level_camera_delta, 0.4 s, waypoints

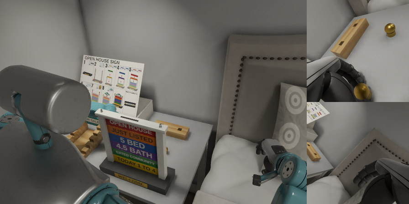R 311 577 504, 5 93 37, 13 -37 92, 49, tips 15 15 124, 24 78 125, 7 78 126. L -167 864 937, -4 99 -16, -80 -13 -59, 34, tips 15 -22 124, 24 -70 125, 6 -71 125. Base. Camera 1613, -3 55 83, 100 6 0

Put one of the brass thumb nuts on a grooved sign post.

R500500501500500500501i500500500m500500500 L500500500501499501489t500494500i500508500m500506500 B500500500
